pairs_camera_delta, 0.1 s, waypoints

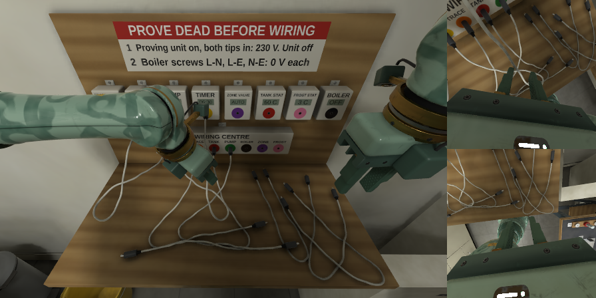R 205 53 294, -2 68 73, 100 -5 7, 32. L -41 60 443, 31 52 80, 71 44 -56, 32. Base. Head 0 39. Camera 592, 0 -78 -63

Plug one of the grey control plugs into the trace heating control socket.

R: position x=+0 y=+0 z=+0 | L: position x=+75 y=+51 z=+12 rotation rx=+0.1 ry=+15.1 rz=+11.2 | base forward=+0 left=+0 turn_left=+0.0 | head pan=+0.1 tilt=-0.1
